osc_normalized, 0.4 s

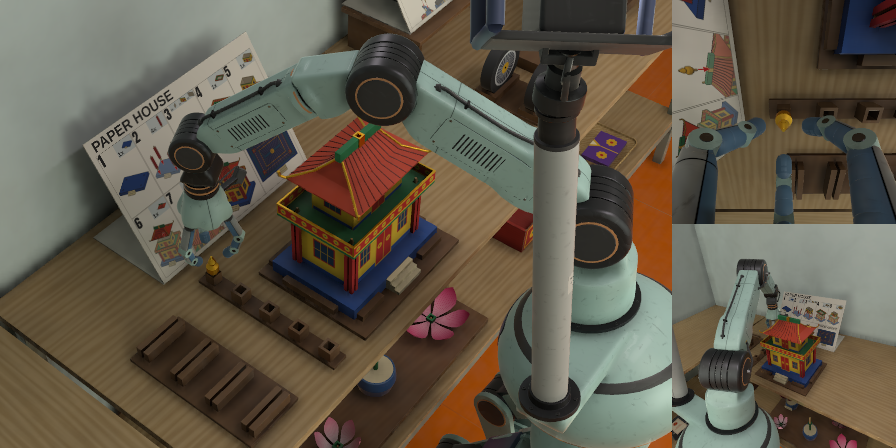R 538 260 97, 0 0 -100, -87 50 0, 45, tips 0 -30 147, 26 15 147, -26 15 147. Base. Camera -365 1042 1394, 43 -54 -72, -78 -62 0

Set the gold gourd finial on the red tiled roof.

[0.000, -0.004, -0.195, -0.001, 0.001, 0.015, 0.37, 0.000, 0.000, 0.000, 0.000, 0.000, 0.000, 0.000, 0.000, 0.000, 0.000, 0.000, 0.000]
